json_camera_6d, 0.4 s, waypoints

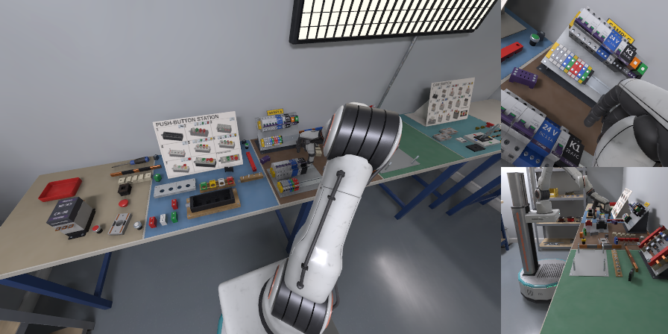R 282 -57 954, 0 70 71, -27 -69 67, 61, tips 21 10 177, 21 122 178, 9 62 103, -14 57 91, -31 57 80. Base. Head -19 45. Camera 1588, 0 -71 -71
{"arm": {"position": [0.282, -0.057, 0.954], "rotation": [-0.963, 0.192, -0.187, -0.269, -0.688, 0.674], "gripper": 0.061, "thumb": [0.021, 0.010, 0.177], "index": [0.021, 0.122, 0.178], "middle": [0.009, 0.062, 0.103], "ring": [-0.014, 0.057, 0.091], "little": [-0.031, 0.057, 0.080]}, "base": [0.000, 0.000, 0.000], "head": [-0.329, 0.784]}

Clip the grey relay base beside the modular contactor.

{"arm": {"position": [0.282, -0.062, 0.949], "rotation": [-0.963, 0.191, -0.190, -0.269, -0.686, 0.676], "gripper": 0.059, "thumb": [0.021, 0.011, 0.177], "index": [0.021, 0.122, 0.178], "middle": [0.009, 0.062, 0.105], "ring": [-0.014, 0.057, 0.093], "little": [-0.030, 0.057, 0.083]}, "base": [0.000, 0.000, 0.000], "head": [-0.327, 0.784]}
